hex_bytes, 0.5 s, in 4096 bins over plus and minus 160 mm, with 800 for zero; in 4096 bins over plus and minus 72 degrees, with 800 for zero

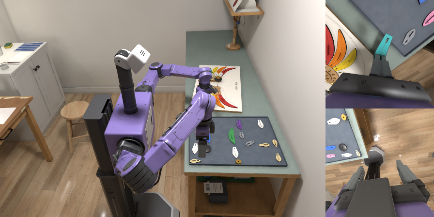R 110 741 742, 0 100 0, -9 0 -100, 94. L 203 956 1336, 0 100 0, -88 0 -48, 5. Base. Camera 1893, -4 59 81, 100 6 0

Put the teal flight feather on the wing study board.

8008008008008008000005915BE80480080C387FFF800800800
